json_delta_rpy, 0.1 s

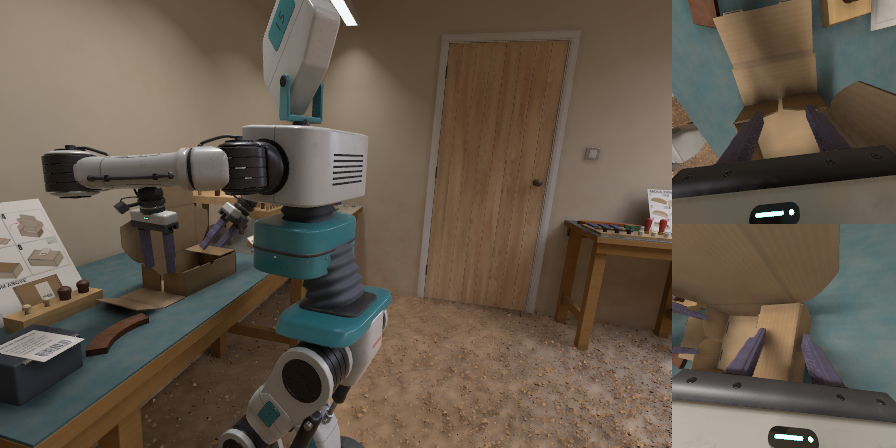R 503 -118 84, 42 47 -77, 14 -88 -46, 60. L 470 106 84, 2 -10 -99, 100 9 1, 71. Base. Camera -420 777 434, 43 -88 -20, -89 -45 5

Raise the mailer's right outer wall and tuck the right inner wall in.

{"right": {"position": {"x": -0.2, "y": 0.5, "z": -5.0}, "rotation": {"roll": -4.0, "pitch": -3.3, "yaw": -0.7}, "grip": 0.40}, "left": {"grip": 0.56}}
